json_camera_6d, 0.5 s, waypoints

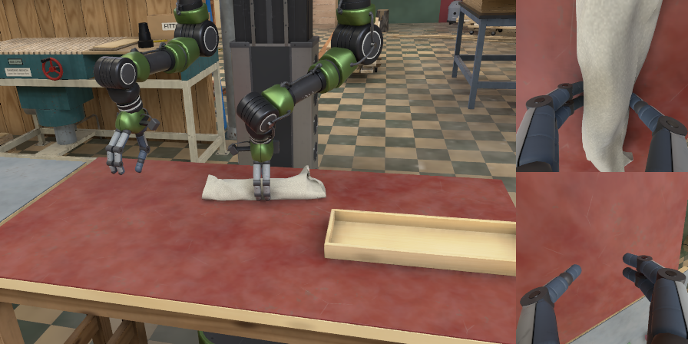R -324 -13 1186, -11 99 10, -43 4 -90, 59, tips 0 -39 146, 12 38 146, -12 37 147. L 15 45 1226, 4 92 38, 9 -38 92, 56, tips 0 43 145, 12 -31 147, -12 -30 148. Base. Camera 559, -5 -91 -41
{"right": {"position": [-0.324, -0.013, 1.186], "rotation": [0.897, 0.139, -0.419, -0.429, 0.042, -0.903], "gripper": 0.059, "thumb": [0.000, -0.039, 0.146], "index": [0.012, 0.038, 0.146], "middle": [-0.012, 0.037, 0.147]}, "left": {"position": [0.015, 0.045, 1.226], "rotation": [-0.995, 0.004, 0.101, 0.092, -0.384, 0.919], "gripper": 0.056, "thumb": [0.000, 0.043, 0.145], "index": [0.012, -0.031, 0.147], "middle": [-0.012, -0.030, 0.148]}, "base": [0.000, 0.000, 0.000]}

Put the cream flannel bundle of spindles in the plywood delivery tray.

{"right": {"position": [-0.324, -0.013, 1.187], "rotation": [0.897, 0.139, -0.419, -0.429, 0.042, -0.903], "gripper": 0.060, "thumb": [0.000, -0.039, 0.146], "index": [0.012, 0.038, 0.146], "middle": [-0.012, 0.038, 0.147]}, "left": {"position": [0.016, 0.046, 1.228], "rotation": [-0.995, 0.005, 0.102, 0.093, -0.377, 0.921], "gripper": 0.041, "thumb": [0.000, 0.024, 0.143], "index": [0.012, -0.021, 0.145], "middle": [-0.012, -0.020, 0.145]}, "base": [0.000, 0.000, 0.000]}
